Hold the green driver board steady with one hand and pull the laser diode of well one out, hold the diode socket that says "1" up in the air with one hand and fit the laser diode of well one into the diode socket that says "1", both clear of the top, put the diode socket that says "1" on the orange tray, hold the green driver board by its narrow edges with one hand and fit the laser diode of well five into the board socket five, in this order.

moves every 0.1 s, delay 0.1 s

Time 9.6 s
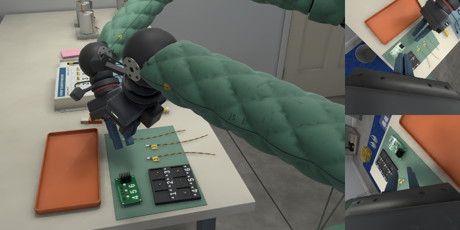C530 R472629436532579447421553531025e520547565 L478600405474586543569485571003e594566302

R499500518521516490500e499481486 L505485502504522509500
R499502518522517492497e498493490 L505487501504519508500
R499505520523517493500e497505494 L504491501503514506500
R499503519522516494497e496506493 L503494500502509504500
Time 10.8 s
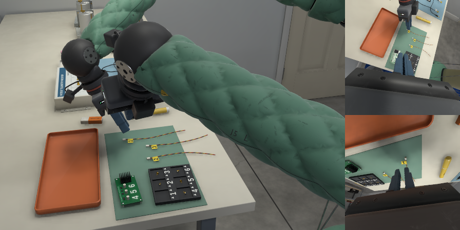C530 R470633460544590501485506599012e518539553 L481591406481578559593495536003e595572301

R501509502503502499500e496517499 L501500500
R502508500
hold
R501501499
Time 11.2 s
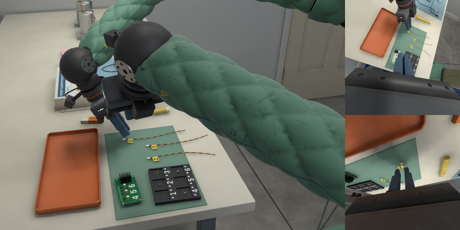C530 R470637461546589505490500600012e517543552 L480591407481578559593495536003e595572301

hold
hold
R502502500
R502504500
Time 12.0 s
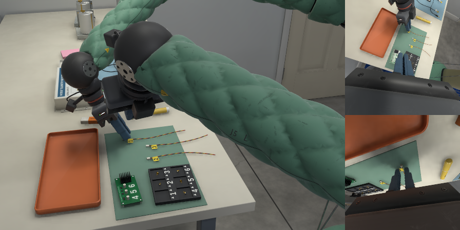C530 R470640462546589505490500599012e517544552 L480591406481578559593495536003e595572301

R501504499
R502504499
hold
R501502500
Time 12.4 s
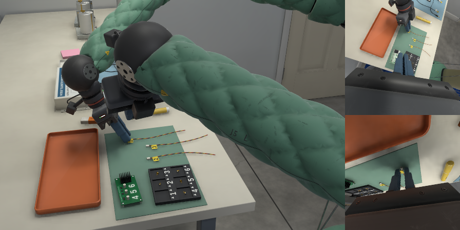C530 R470642462546589505490500599012e516545552 L480591406481578559593495536003e595572301

R501501499500500501488
hold
R501500499500500500500
hold
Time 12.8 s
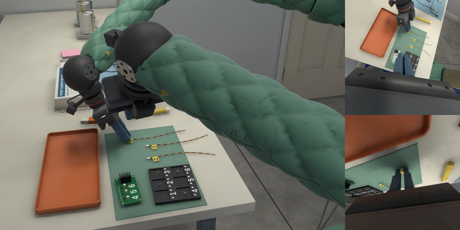C530 R470642462545589505490500599005e516545552 L481591406481578559593495536003e595572301

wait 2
R502498500
R502495499
R501487497498497501500
R501478495495494502500
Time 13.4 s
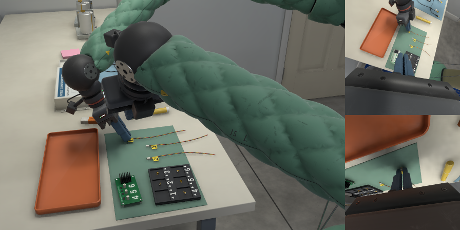C530 R470641462545589505490500600005e517545552 L480591406481578559593495536003e595572301

R501467493492490504500
R502458491489487505500
R502457489487484506500e505493512
R501461487487481508500e505493511
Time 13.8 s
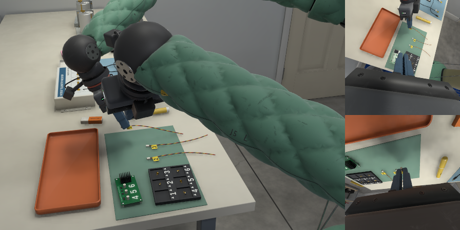C530 R470628459540591500476510597005e519540557 L480591406481578559593495536003e595572301

R501468486487479509500e504497510
R502475486488478510500
R501482486488477512500
R501487486489477513500 L501499502
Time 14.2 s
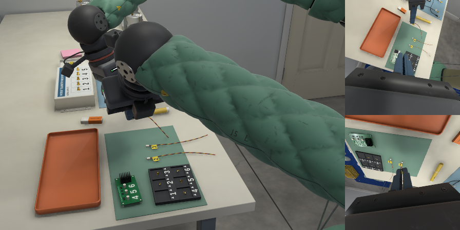C530 R470614454529595493447522582005e521535560 L481591406481578559593495536003e595572301

R501488485489477513500 L500499505
R502487484489477513500 L498498510
R502488485489477513500 L496497514
R502488485489477513500 L495496518
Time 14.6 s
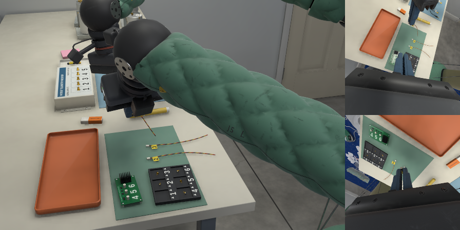C530 R470608448515598485419521555005e522536564 L480590409481578559593495536003e594572303

R502488485489477512500e502511513 L495495519
R502486484489476513500 L495495520
R502486484489477513500 L495495520
R503487485489477513500 L494495521
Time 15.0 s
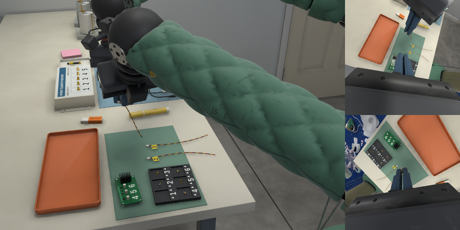C530 R471603442504596472403510521005e523538568 L477588417481579559593495536003e589571307

R503488486490479511500 L494497520e478494524
R503490488491483509500 L495499518e478495524
R503493490493488507500 L496501515
R502495494496492505500 L498503512
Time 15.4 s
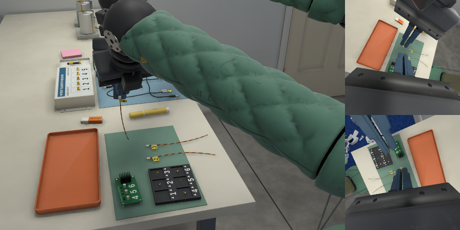C530 R471598436499591459401494490005e524542571 L474587426481578559593495536003e583569313

R502499497 L499508509
L499506506
R502499499500500500500 L500505504
R502500499 L500503502
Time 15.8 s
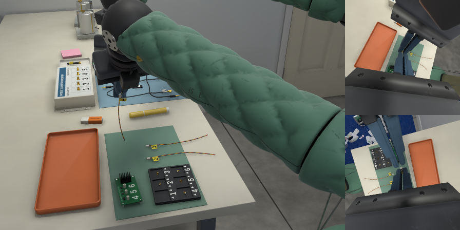C530 R471597435498590456402489483005e524542572 L473589430481578559593495536003e581570316

hold
hold
hold
R501501500 L503497494
R501501501502500501500 L505494488
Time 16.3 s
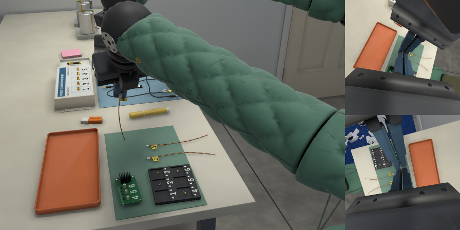C530 R471597435498590456402489483005e524542572 L472590431481578559593495536003e580570316

R502503505507500501500 L509491478
R504505509513499501500 L512492469499500500500
R505509514519499502500e498501496 L515494457e512499487
R505511518524500503500e497484482 L517496450e517500483
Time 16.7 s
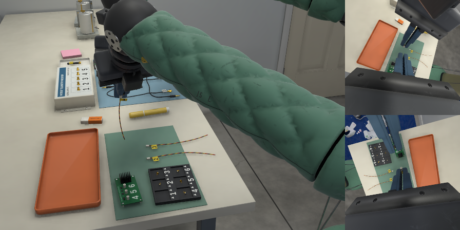C530 R472598437497593464402490482005e523540570 L475587423481579558593496537003e585570311

R504515518527500502500e496477472 L518498447e520503482
R503517516529500503500e495478466 L519500447e520505482
R502523512529500503500 L517501452e516506486
R500525509529500503500 L514501460e511504491
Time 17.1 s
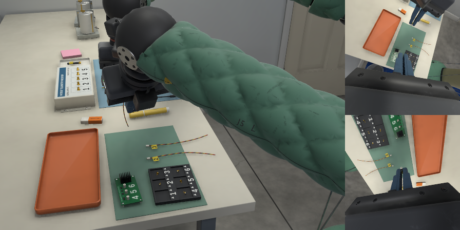C530 R473604445494600500403494478005e522531559 L482586401480579558593496537003e598570299

R501529504526500502500 L510501471e505501496
R502532498521500502500 L507501481
R503534492515500502500 L504500491
R504537488509499501500
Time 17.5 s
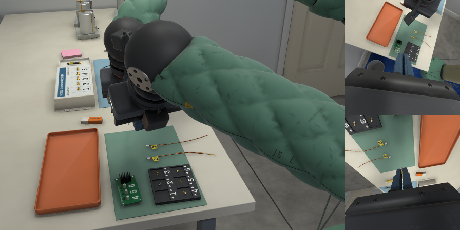C530 R473616447491593535403499477005e518527540 L486586388481579558593496536003e606571293

R504537485504499501500
R505536484501500500500
R505531485
R504526488 L502500499
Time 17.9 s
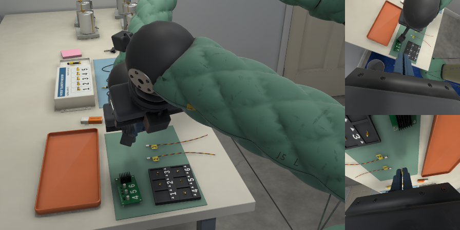C530 R474631441490590543403500476005e515535528 L487586388481579558593496536003e606571293

R504520492
R503514494e497512495
R502510496
R502507498500500500510
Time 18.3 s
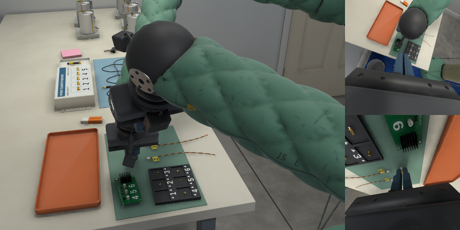C530 R475640437490590543403500476005e513539523 L487586388481579558593496536003e606571293

R501503499500500500507 L501501499
R501502499
hold
hold
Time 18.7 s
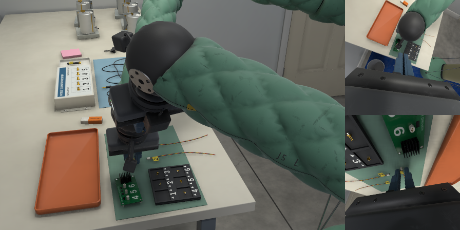C530 R475642437490590543403500476012e513540522 L487586388481579558593496536003e606572293

R501500500499500500500
R501500500497500500500
R501500500494500499500
R501500500491500498500
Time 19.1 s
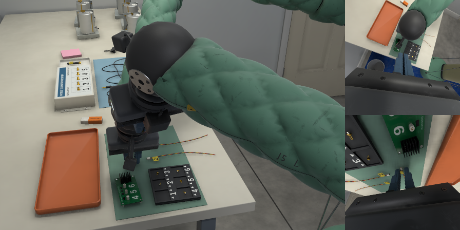C530 R475642437490591540403500476012e513540524 L487586387481579558593496536003e606572293

R501500500490500497500
R501500500490500497500
R501500499492500498500
R501500499494500499500
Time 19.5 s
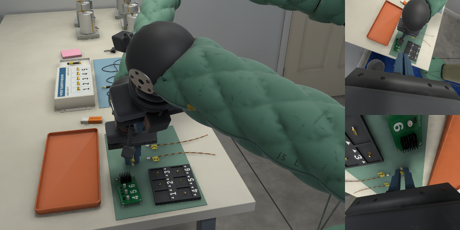C530 R475642437494596527403500476012e513543532 L487586388481579558593496536003e606572293

hold
hold
hold
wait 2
R501501501
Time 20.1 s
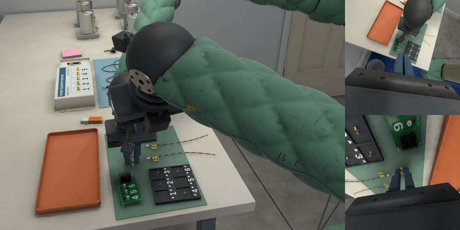C530 R475642437494597523403500476012e513544535 L487586387481579558593496536003e606572293

hold
hold
hold
hold
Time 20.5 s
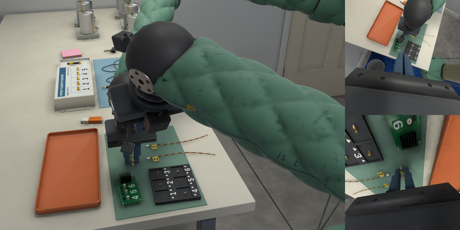C530 R475642438494597523403500476012e513544536 L487586388481579558593496536003e606572293

R502500499
R502501498500500500488
R502501498
hold
hold
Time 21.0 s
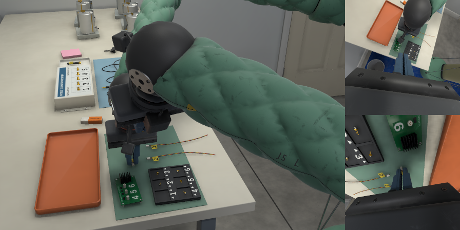C530 R475642437494597523403500476005e513544535 L487586387481579558593496536003e606572293

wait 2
R501498500
R501496500
R501489499499500500500 L501500500
R501482499497500500500 L500500503
R501472499495500499500e504493517 L498500509
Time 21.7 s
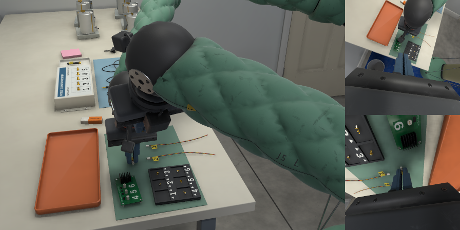C530 R475640437495597523403500476005e514543536 L487586388481579558593496536003e606572293

R500464499493500499500 L496500517
R499458498490500498500 L493500526
R499459498488500498500 L491500532e468497524
R498461497484500497500e503501520 L488501538e466495528
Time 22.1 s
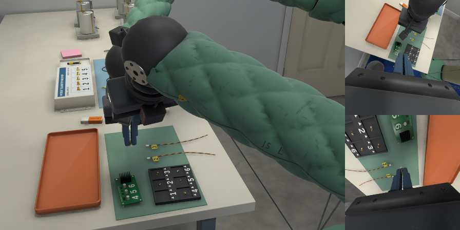C530 R475626437496599513403499476005e516538544 L484586395481579558593496536003e602572296

R499467497481500497500e507512539 L488500539e465496530
R498471497477500497500e507524545 L488501540e464498532
R497475498476499496500e507529545 L488499540e467497534
R497477496475499495500e508530542 L489500538e467498533
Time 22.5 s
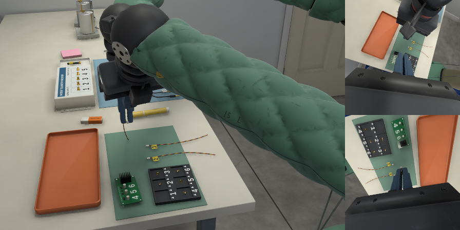C530 R474611436500599486403497477005e519539558 L479586411481579558593496536003e591569305

R498477496475500496500 L490502533e471499531
R498479497477500496500 L493504527
R498481498480500497500 L495506521
R499486498485500498500 L496506513
